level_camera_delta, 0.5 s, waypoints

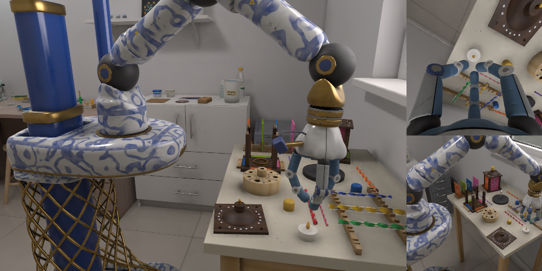R 206 280 503, -5 100 -3, 15 4 99, 13, tips 0 -20 144, 10 6 143, -10 6 143. Base. Camera 363, 0 28 96, 100 2 0

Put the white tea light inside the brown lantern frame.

R500506500500500500505t500503503i505503504m495503504 B500500500
